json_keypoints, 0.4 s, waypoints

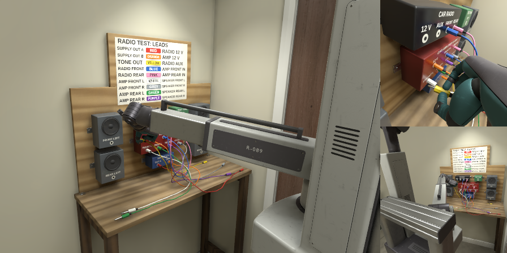R 755 267 1077, 42 7 -91, 37 -93 10, 0, tips 18 38 105, 19 56 102, 7 32 69, -8 29 64, -17 31 56. Base. Camera -273 644 1419, 83 -50 -24, -51 -86 2
{"arm": {"points": [704.6, 258.7, 1185.6, 751.0, 276.4, 1075.9, 758.3, 257.9, 1077.9], "thumb": [18.2, 37.6, 104.7], "index": [19.4, 56.0, 102.4], "middle": [6.8, 32.4, 69.4], "ring": [-7.5, 28.6, 63.5], "little": [-17.0, 30.8, 56.1]}, "base": [0.0, 0.0, 0.000]}

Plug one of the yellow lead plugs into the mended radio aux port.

{"arm": {"points": [724.9, 223.2, 1239.4, 775.0, 226.7, 1130.0, 779.3, 207.4, 1133.1], "thumb": [22.1, 65.4, 79.6], "index": [25.5, 33.0, 80.3], "middle": [6.8, 32.0, 69.8], "ring": [-7.8, 28.5, 62.7], "little": [-16.2, 30.8, 56.7]}, "base": [0.2, 0.0, 0.000]}
